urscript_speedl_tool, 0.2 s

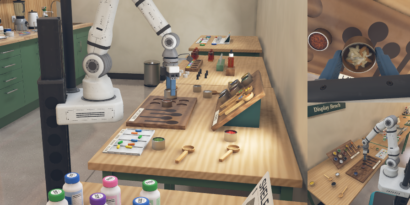R 74 427 1773, 0 100 -1, 25 -1 -97, 57. Base. Camera 541, 0 26 97, 100 1 0

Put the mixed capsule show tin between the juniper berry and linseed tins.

speedl(in_tool([0.063, -0.225, 0.002, 0.01, 0.00, -0.16]), a=5)
rq_move(137)
set_base([0.000, 0.000, 0.00])
